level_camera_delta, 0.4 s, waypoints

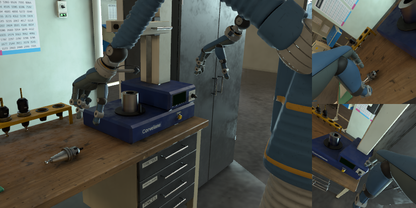R 307 329 1588, 0 100 0, -75 0 66, 154, tips 26 -17 196, 37 167 199, 7 168 200, -22 168 194. L -285 431 1168, -18 96 -24, 75 -3 -66, 60, tips 27 -16 198, 27 -133 200, 11 -70 119, -19 -65 106. Camera 636, 0 31 95, 100 -1 0

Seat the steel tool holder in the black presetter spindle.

R500500500500500500500 L402607490486501517501t500501500i500499500m500500500r500500500
